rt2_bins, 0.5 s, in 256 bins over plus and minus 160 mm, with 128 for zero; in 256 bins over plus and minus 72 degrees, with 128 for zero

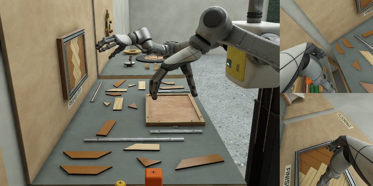R 738 -149 333, 80 1 -59, 38 76 53, 104, tips 9 -10 133, 25 112 135, 6 113 135, -11 113 131. L 501 453 316, 0 0 -100, -100 0 0, 104, tips 9 10 133, 25 -112 135, 7 -113 135, -11 -113 131. Base. Camera 651 1210 579, -6 -94 -32, -100 7 -2

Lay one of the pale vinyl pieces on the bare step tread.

0 80 64 46 132 183 91 0 128 128 128 128 128 128 128 128 128 128 128 128 128 128 128 128 128 128 0 128 128 128 128 128 128 128 128 128 128 128 128 128 128 128
